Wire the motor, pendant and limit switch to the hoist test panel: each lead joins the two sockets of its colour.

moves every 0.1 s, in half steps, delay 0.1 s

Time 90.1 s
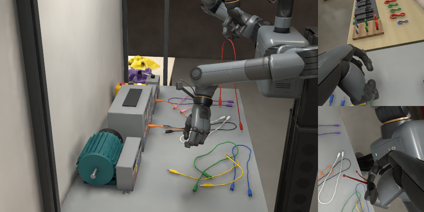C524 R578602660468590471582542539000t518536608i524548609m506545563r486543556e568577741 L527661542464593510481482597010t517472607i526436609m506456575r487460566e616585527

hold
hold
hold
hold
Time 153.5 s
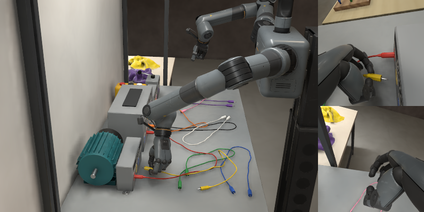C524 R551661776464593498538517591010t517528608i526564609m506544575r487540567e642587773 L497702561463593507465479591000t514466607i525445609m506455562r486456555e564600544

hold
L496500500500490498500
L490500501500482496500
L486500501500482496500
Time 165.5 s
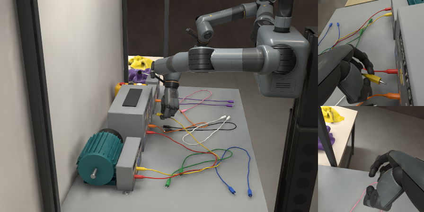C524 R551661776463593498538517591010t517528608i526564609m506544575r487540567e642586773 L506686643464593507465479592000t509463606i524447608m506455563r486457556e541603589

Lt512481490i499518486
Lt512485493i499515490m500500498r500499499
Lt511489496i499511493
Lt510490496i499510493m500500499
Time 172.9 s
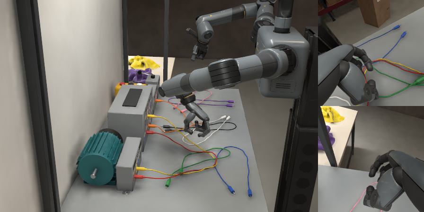C524 R551661776463593498538517591010t517528608i526564609m506544575r487540567e642587773 L542686599482594471402486515010t517472608i526436609m506456575r487460566e558603550

L544522413498440496500
L544522413498442496500
L546524409497444494500
L547528407499446494500
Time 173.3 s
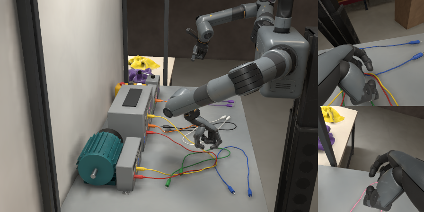C524 R551661776463593498538517591010t517528608i526564609m506544575r487540567e642587773 L553692578502593464407489465010t517472608i526436609m506456575r487460566e578601534

L547528407500450496500
L544526413500458498500
L539526424500466498500
L529520447500482498500
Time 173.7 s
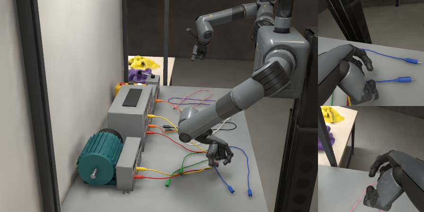C524 R551661776463593498538517591010t517528608i526564609m506544575r487540567e642587773 L564698558517593468424491435010t517472608i526436609m506456575r487460566e592598528

L519512464
L508506481
L502502496498500500500
hold
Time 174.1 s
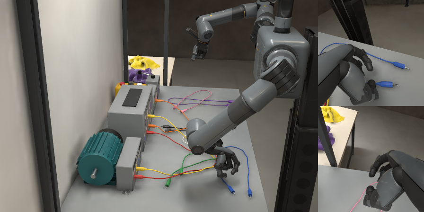C524 R551661776463593498538517591010t517528608i526564609m506544575r487540567e642587773 L567701551519593469428492431010t517472608i526436609m506456575r487460566e594597527

L500500500500500500500
L500500500
L502502498
L505516487500502500500
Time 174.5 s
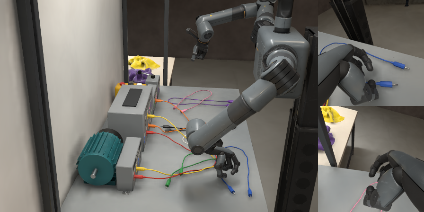C524 R551661776463593498538517591010t517528608i526564609m506544575r487540567e642587773 L567701552519593468428491431010t517472608i526436609m506456575r487460566e594597527

L508532477
L506540479500502500500e482512504
L505538485
L501532492500502500500
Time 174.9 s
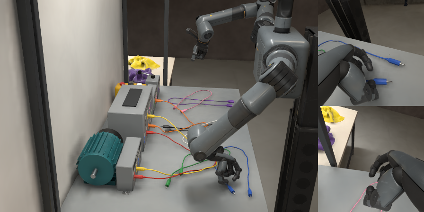C524 R551661776463593498538517591010t517528608i526564609m506544575r487540567e642586773 L569708548519593468427492432010t517472608i526436609m506456575r487460566e591600528

L502524498
L500516500
L502510500
L502508500
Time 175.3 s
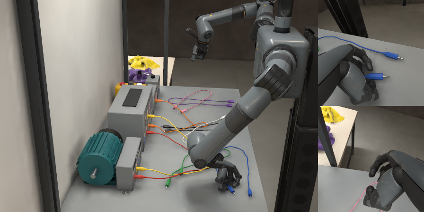C524 R551661776463593498538517591010t517528608i526564609m506544575r487540567e642586773 L569712547519593468427492432010t517472607i526436609m506456575r487460566e590602528

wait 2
Lt500498501i500502501
Lt500496501i500504501
hold
L500506498i500505500
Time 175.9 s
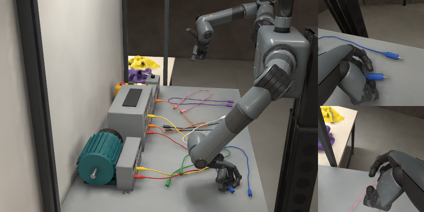C524 R551661776463593498538517591010t517528608i526564609m506544575r487540567e642586773 L569712547519593468427492432008t518471607i525437609m506456575r487460566e590602528

Lt499497500i499505500
hold
Lt499503500i500500501
Lt500493497i499508496m500500499r500500499
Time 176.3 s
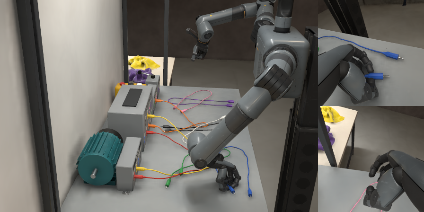C524 R551661776463593498538517591010t517528608i526564609m506544575r487540567e642587773 L569712547519593468427492432003t518469607i525442609m506456575r487460566e590602528

Lt502483493i499516490m500500497r500500497
Lt503476488i498521485
Lm500500497r500500497
Lt504477488i499520486m500500497r500500497
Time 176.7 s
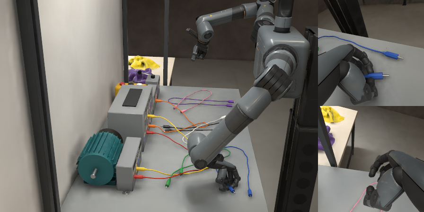C524 R551661776463593498538517591010t517528608i526564609m506544575r487540567e642587773 L569712547519593468427492432000t517467606i525445607m506456573r487460564e590602528

L500504502m500500497
Lm500500497r500500497
Lm500500497r500500497
L500502502
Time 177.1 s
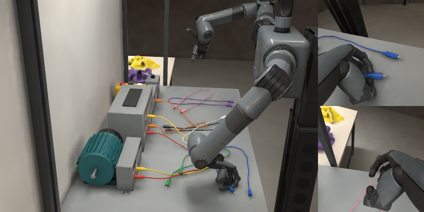C524 R551661776463593498538517591010t517528608i526564609m506544575r487540567e642587773 L569712547519593468427491432000t516466606i525445607m506456569r487460561e590602528

L500484502t505477488i498521485m500500497r500499498
L499462506500504500500
L488440521500516502500t506479489i498520486m500500497r500499499
L476430542498532504500t507483492i499517489m500500497r500499498
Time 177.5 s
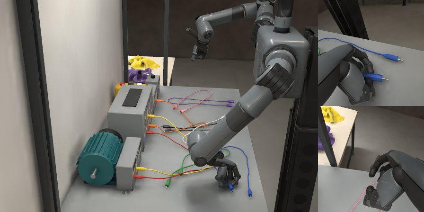C524 R551661776463593498538517591010t517528608i526564609m506544575r487540567e642587773 L569709547519593468426492433000t514465606i525445608m506456566r487459558e591600528

L466438562498546504500t506485494i499515491
L457454574499556506500t507483492i499517489m500499499r500499499
L451472581501560506500t507480489i499519486r500499500
L453486577501560506500t507478487i498520484
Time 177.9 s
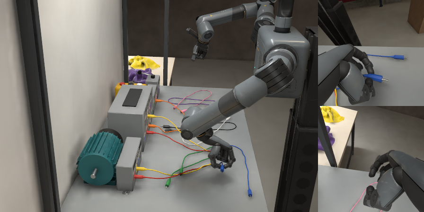C524 R551661776463593498538517591010t517528608i526564609m506544575r487540567e642587773 L560695562500593463407487466000t513466607i525446609m506455563r487458556e585598530

L455492577501564506500t507478488i498520485r500499500
L457496574503564506500t507481490i498518487e430512541
L457500574505564506500t508483492i499516489
L457502572505564506500
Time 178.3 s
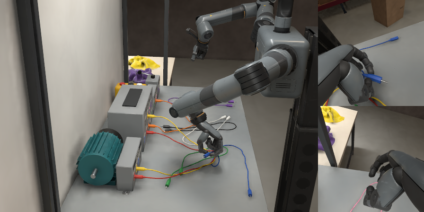C524 R551661776463593498538517591010t517528608i526564609m506544575r487540567e642586773 L549693578480593469402483512000t512465606i525446608m506455563r486457556e570601539

L457502572505564508500t507487494i499513492m500500499r500500499
L456502570507564505500t506490496i499510494
L454502571506562503500
L451504573506562503500m500500501
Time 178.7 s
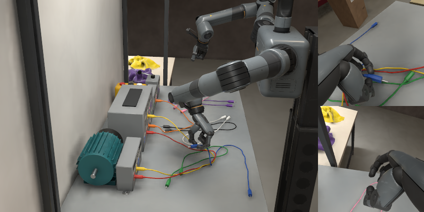C524 R551661776463593498538517591010t517528608i526564609m506544575r487540567e642586773 L539694595465593487420478556000t513466607i525446609m506455562r486457556e559604549

L445504574506560503500t506488494i499512492r500500501
L439506572506558503500
L429508561506550501500
L426512549506542501500t506485493i499514491e477502536
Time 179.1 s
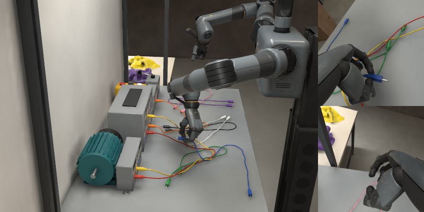C524 R551661776463593498538517591010t517528608i526564609m506544575r487540567e642586773 L528695609462592505448474581000t514466607i525446609m506455563r486457556e553605557

L434512528504526502500t506483491i499516489e485498528
L453510511t507480489i499518487
L476506502t507478488i498519485
Lt507482491i499516489m500500499
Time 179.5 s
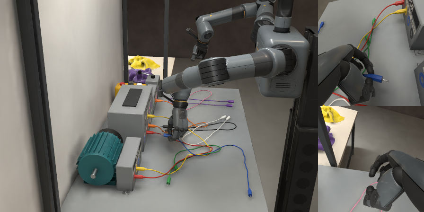C524 R551661776463593498538517591010t517528608i526564609m506544575r487540567e642586773 L514697617464592515466472590000t513466606i525446609m506455563r486457556e549605563

Lt506487494i499512492r500499499
Lt506490496i499510494r500500499
L498500500500498500500
L486504501500482496500
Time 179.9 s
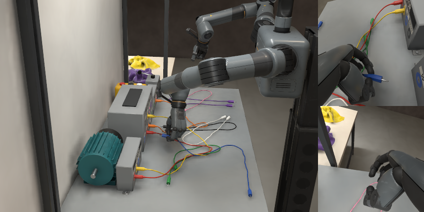C524 R551661776463593498538517591010t517528608i526564609m506544575r487540567e642586773 L513697617463592515466472590000t513466607i525445609m506455562r486456556e549606564

L474506504499468494500
L464510505499470494500
L460514504500478496500t505487494i499512492m500500501r500500501
L468516503t505489495i499511494
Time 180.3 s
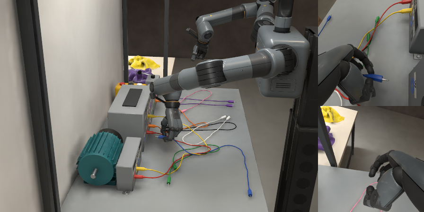C524 R551661776463593498538517591010t517528608i526564609m506544575r487540567e642586773 L509699617465593508450474582000t514466607i525445609m506455562r486457555e547609568

L480516502
L490510501500500502500
Li499511493
hold
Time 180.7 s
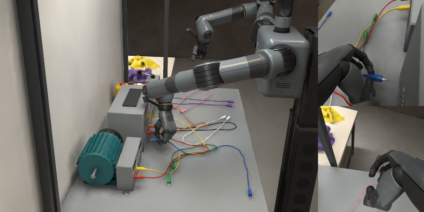C524 R551661776463593498538517591010t517528608i526564609m506544575r487540567e642586773 L504702618465593507446474580000t514466607i525445609m506455563r486457556e546612571

hold
hold
L494500499500506500500
L488500499500510500500
L482500502500510500500
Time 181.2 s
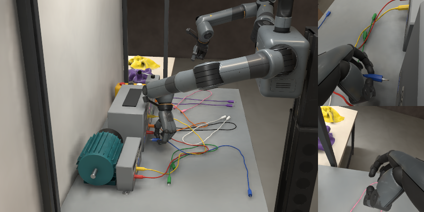C524 R551661776463593498538517591010t517528608i526564609m506544575r487540567e642586773 L503702618465593507447474581000t514466607i525445609m506455563r486457556e546612571

L480500502500508500500
L482498502
L488498501
L490500501
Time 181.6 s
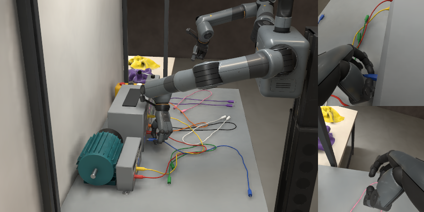C524 R551661776463593498538517591010t517528608i526564609m506544575r487540567e642586773 L499702618465593509452474584000t514466607i525445609m506455563r486457556e546612573

L492500501
hold
hold
L498500500t505486493i499513491
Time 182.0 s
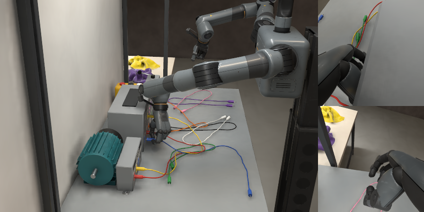C524 R551661776463593498538517591010t517528608i526564609m506544575r487540567e642586773 L498702618465593509452474583000t514466607i525445609m506455563r486457556e545612573

Lt505484492i499515490
L498500500500498500500t506480489i499518487
L494500501500492500500t507478488i499519485
L490500503500486500500t507477486i498521483
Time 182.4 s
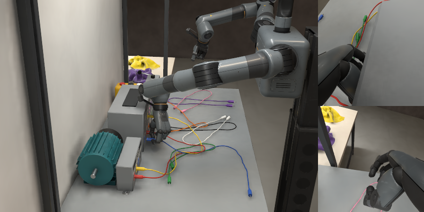C524 R551661776463593498538517591010t517528608i526564609m506544575r487540567e642586773 L497702618465593509451474583000t513465606i525446609m506455563r486457556e545612574

L488500503500482500500t508478487
L486500503500482500500
L486500505500486500500t509481489i498520485
L486500503500490502500t510479489i498522484
